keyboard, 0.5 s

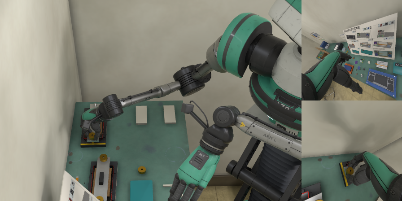R -207 1127 1064, -1 100 -1, -74 0 67, 22, tips 14 29 124, 24 65 125, 7 66 125, -9 42 56, -22 42 51. L 96 870 631, 0 100 0, 68 0 73, 96, tips 15 12 123, 21 -106 124, 4 -106 125, -13 -107 122, -28 -104 102. Base. Camera 1183, 0 67 74, 100 -1 0

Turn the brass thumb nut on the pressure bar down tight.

R> d2 i1 q59 z4 thumb 0 -3 0 index 0 2 0 middle 0 1 0
